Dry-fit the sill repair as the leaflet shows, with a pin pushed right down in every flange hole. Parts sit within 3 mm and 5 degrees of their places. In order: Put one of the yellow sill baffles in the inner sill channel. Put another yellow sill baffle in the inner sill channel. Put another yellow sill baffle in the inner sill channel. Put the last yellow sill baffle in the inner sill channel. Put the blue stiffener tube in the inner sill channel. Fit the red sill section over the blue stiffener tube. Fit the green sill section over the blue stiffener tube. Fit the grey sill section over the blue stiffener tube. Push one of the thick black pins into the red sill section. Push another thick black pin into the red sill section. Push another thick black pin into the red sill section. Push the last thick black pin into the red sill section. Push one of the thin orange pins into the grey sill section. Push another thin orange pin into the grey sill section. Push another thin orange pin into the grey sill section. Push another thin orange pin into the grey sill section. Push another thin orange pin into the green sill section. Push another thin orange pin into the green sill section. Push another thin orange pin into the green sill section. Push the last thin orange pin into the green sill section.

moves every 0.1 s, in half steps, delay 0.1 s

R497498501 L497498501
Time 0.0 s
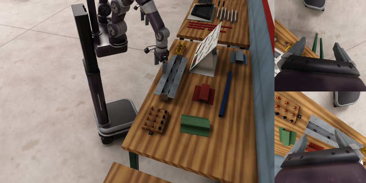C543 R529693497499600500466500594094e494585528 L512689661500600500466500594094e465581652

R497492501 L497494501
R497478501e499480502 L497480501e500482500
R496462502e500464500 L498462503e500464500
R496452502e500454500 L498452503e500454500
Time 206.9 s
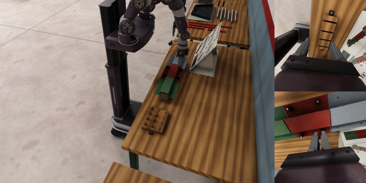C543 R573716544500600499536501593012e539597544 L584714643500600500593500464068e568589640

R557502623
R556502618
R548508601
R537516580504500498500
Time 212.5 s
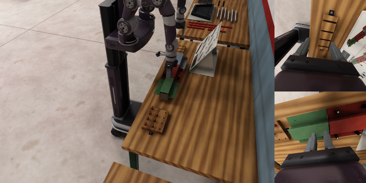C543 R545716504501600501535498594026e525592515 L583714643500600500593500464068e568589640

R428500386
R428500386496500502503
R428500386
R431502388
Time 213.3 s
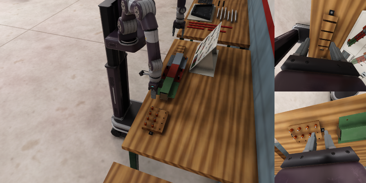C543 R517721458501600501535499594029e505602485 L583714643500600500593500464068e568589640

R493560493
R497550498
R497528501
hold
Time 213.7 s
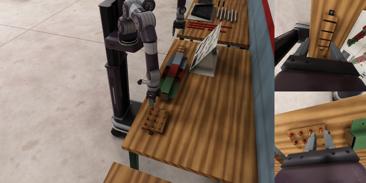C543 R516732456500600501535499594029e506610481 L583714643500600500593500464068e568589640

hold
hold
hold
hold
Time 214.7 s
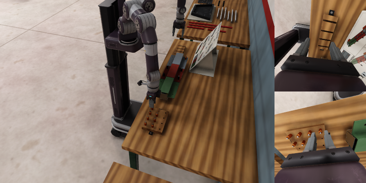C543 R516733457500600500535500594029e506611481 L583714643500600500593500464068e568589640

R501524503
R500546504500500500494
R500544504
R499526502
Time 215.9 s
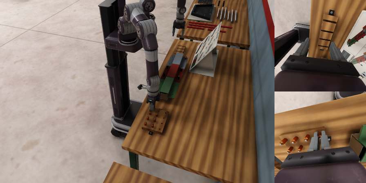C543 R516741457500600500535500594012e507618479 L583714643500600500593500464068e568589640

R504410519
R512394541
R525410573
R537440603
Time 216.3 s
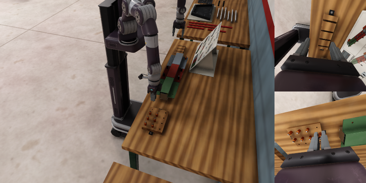C543 R518722463500600499535501594012e506602486 L583714643500600500593500464068e568589640

R545468620
R546488626
R545498628
R545500628
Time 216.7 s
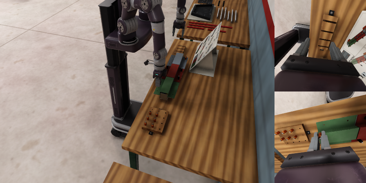C543 R529716491500600499535501594012e516592505 L584714643500600500593500464068e568589640

R545500628
R546498630
R546498630504502498500
R545500632
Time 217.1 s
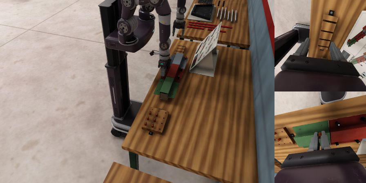C543 R538716514500600498535502594012e523591519 L583714643500600500593500464068e568589640

R544502629e530506595
R547500629e517508596
R546498630e510510594 Le500500500
R545498632
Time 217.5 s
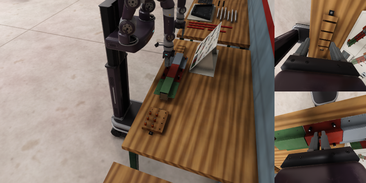C543 R548717541500600498536501593012e529592539 L584714643500600500593500464068e567589640

R546498630504500500500
R544498629
R545500628
R544504622
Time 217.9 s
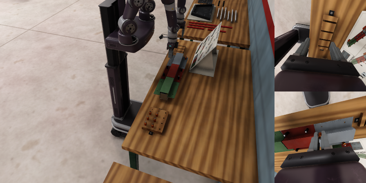C543 R560717571500600499536501593012e532596562 L584714643500600500593500464068e568589640

R535510605
R526516583
R516528550
R506536520
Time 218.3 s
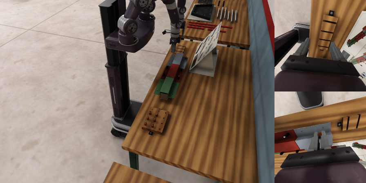C543 R566719588500600499536501593012e534601571 L584714643500600500593500464068e568589640

R501526506
hold
hold
hold
hold
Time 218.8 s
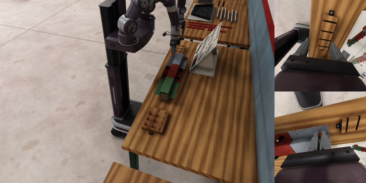C543 R567724590500600500536500593012e536606573 L584714643500600500593500464068e568589640

hold
R498498496
hold
hold
hold
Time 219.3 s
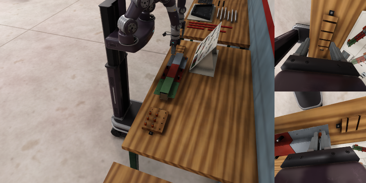C543 R567724590500600500536500593012e536606573 L584714643500600500593500464068e568589640

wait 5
R494506501
R493512503
R494518501
R498520499
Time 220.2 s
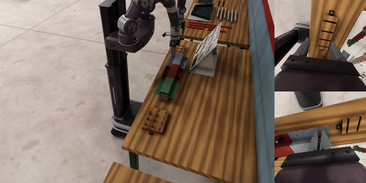C543 R566726590500600500536500593012e536607573 L584714643500600500593500464068e568589640

R498518499
R497510498
R497504498
hold
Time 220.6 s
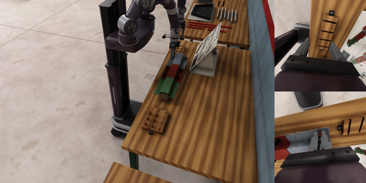C543 R566729590500600500536500593012e537610574 L584714643500600500593500464068e568589640

hold
hold
R497506501
R497514501
R498510499
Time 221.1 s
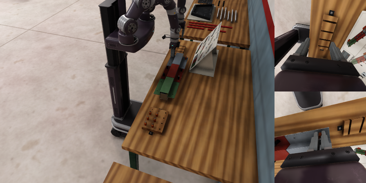C543 R566731590500600500536500593012e538612574 L584714643500600500593500464068e568589640

R497502498500500500511
R497500498
hold
hold
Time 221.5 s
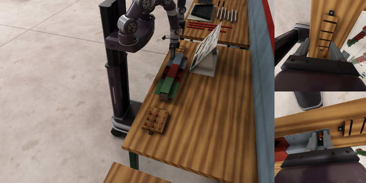C543 R566732590500600500536501593023e538612575 L584714643500600500593500464068e568589640

R498494499
R498472499
R498444496
R492414483
R485400460
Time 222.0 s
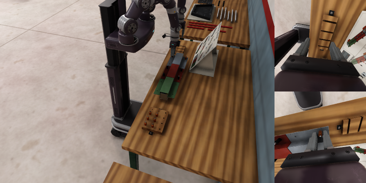C543 R566726590500600500536500593023e536607573 L584714643500600500593500464068e568589640

R475428420500500500500
R465472386
R461496371
R460500368
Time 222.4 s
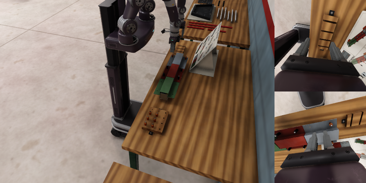C543 R562712575501600501536499593023e530593562 L583714643500600500593500464068e568589640

R460500368
R460498368497500501503
R458498367
R457500366
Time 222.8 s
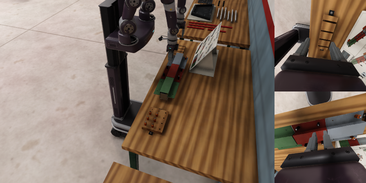C543 R553711544500600501536499593026e527588540 L584714643500600500593500464068e568589640

R458500367
R459500366
R459500366
R458500367
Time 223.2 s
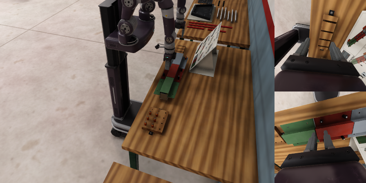C543 R545711520500600502536498593026e524588526 L584714643500600500593500464068e568589640

R458500367
R458500367
R458498367
R458498367
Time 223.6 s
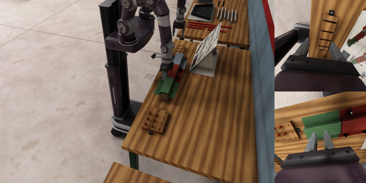C543 R536712489501600502536498593026e515590505 L583714643500600500593500464068e568589640

R457500369
R458500367496500500503
R460500368
R460506376
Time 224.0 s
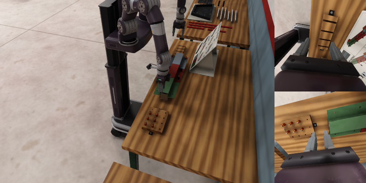C543 R528712461501600501536498593029e508596490 L583714643500600500593500464068e568589640

R469532407
R481558443
R489572472
R493570489
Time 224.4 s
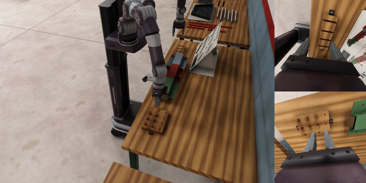C543 R523718445501600501536498593029e506604482 L583714643500600500593500464068e568589640

R497562498
R497550501
R499530502
hold
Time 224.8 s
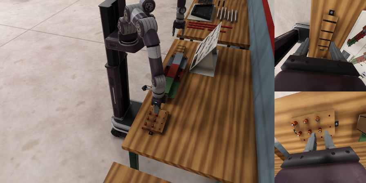C543 R522732443501600501536499593029e508615477 L583714643500600500593500464068e568589640

hold
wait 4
R499498502
hold
hold
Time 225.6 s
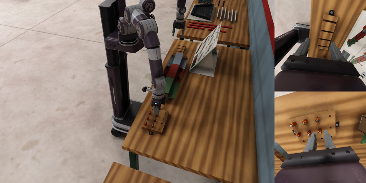C543 R522733443501600500536500593029e508616477 L583714643500600500593500464068e568589640

R499522502499498502500
R497546501499498502494
R497544501
R497524501
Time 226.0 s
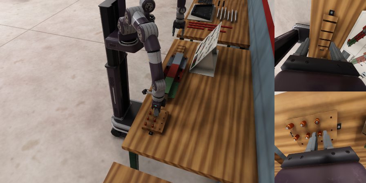C543 R522740443500600500535500594023e509621476 L583714643500600500593500464068e568589640

R498508503
R498500503500500500477
hold
hold
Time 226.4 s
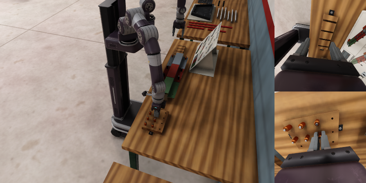C543 R522742443500600500535500594012e509624475 L583714643500600500593500464068e568589640

hold
R499494502
R499470502
R500440504
R505406518
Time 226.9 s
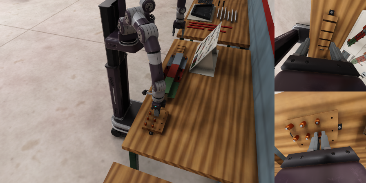C543 R522738443500600500535500594012e509622476 L583714643500600500593500464068e568589640

R515388536
R533400568
R550430597
R560464616
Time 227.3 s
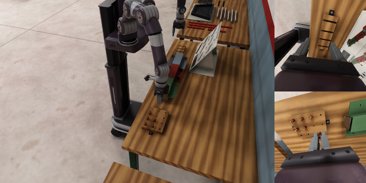C543 R527717453500600499535501594012e509603485 L583714643500600500593500464068e568589640

R563484622
R561496624
R562500627
R562500627
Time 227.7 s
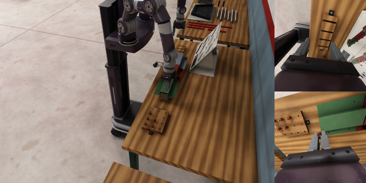C543 R541714478499600499535501594012e518595500 L584714643500600500593500464068e568589640

R562498627
R562498627
R562500627
R563500625
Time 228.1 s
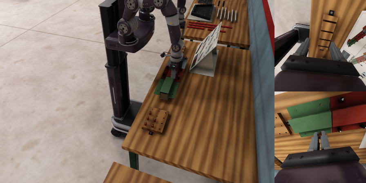C543 R555714505499600498535502594012e528593516 L583714643500600500593500464068e568589640

R563500625
R563500625
R560500625
R561502624504500498500
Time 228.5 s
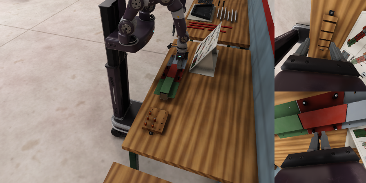C543 R571714534499600498535502594012e537596538 L584714643500600500593500464068e568589640

R557506619
R549516599
R536526575503500499500
R521536542
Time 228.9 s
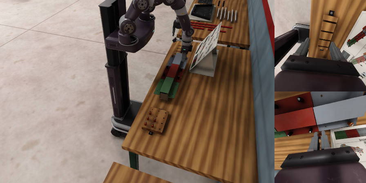C543 R581718555499600499535502594012e543603550 L584714643500600500593500464068e568589640

R508540517
R500528504
R497510501
hold
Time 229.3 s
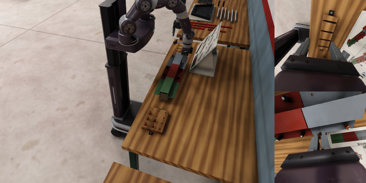C543 R583724557499600499535501594012e545608552 L584714643500600500593500464068e568589640

R498498499
hold
hold
hold
R498498496
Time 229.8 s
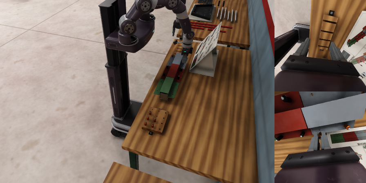C543 R583724557499600500535501594012e545608552 L584714643500600500593500464068e568589640

hold
hold
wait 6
R494506498
R491514499
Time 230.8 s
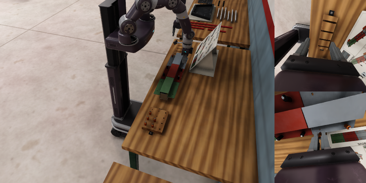C543 R583724557500600500535501594012e545608552 L584714643500600500593500464068e568589640

R494518498
R496520500
R497516498
R498510499
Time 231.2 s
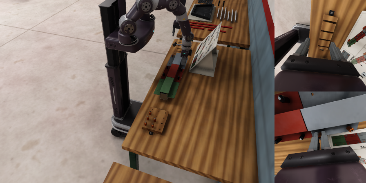C543 R582728557499600499535501594012e546611552 L584714643500600500593500464068e568589640

R498504499
hold
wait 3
R496498500
hold
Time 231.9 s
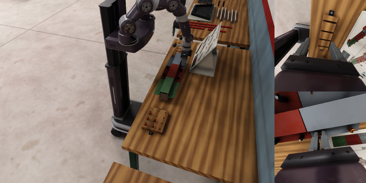C543 R582729557500600500535501594012e547612552 L584714643500600500593500464068e568589640

hold
hold
R497508498
R497514498
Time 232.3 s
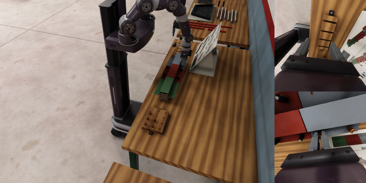C543 R582730557500600500535501594012e547612552 L584714643500600500593500464068e568589640

R497510501
R497502501500500500511
hold
hold
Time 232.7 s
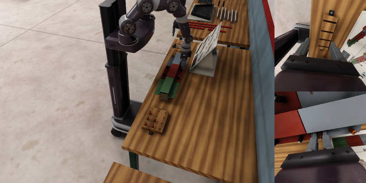C543 R582732557499600499535501594023e547613552 L583714643500600500593500464068e568589640

hold
R498494499
R497472498
R493444493
R480420471
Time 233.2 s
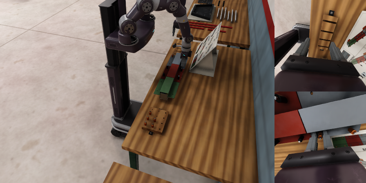C543 R582728557500600500535501594023e545609552 L584714643500600500593500464068e568589640

R464412444
R445434415
R432464394
R429484384
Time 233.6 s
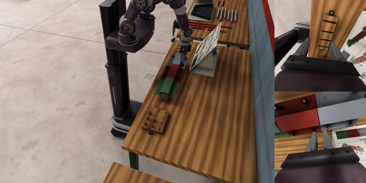C543 R575713547500600500535500594023e538597545 L583714643500600500593500464068e568589640

R427494383499502502503
R424500384
R424500384
R424500384
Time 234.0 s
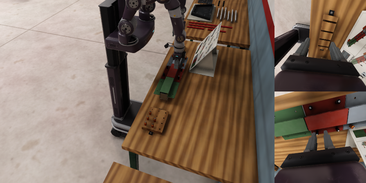C543 R560711522500600501536499593026e531591529 L584714643500600500593500464068e568589640

R424500384
R424500384497500501500
R424500384
R424500384
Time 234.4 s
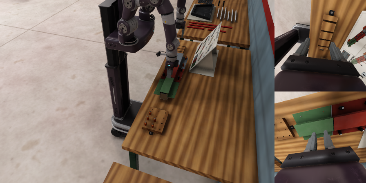C543 R545712498500600501536499593026e522590513 L583714643500600500593500464068e568589640

R424500384
R424498384
R426500385497500501503
R427510388
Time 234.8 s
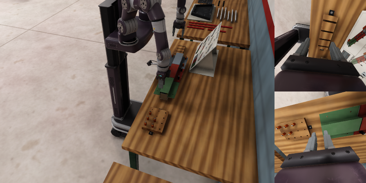C543 R529711474501600502536498593026e511591498 L583714643500600500593500464068e568589640

R431522392
R443538414
R458548438
R474558462
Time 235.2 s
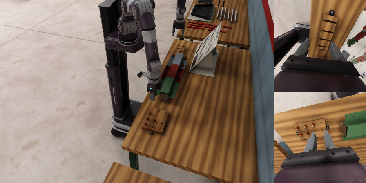C543 R515716453501600502536498593029e502599485 L583714643500600500593500464068e568589640

R483564478
R490562489
R495550497
R497528501
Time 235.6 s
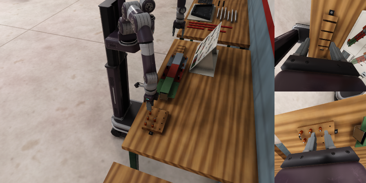C543 R512731447500600501536499593029e502613477 L583714643500600500593500464068e568589640

hold
hold
R499498502
hold
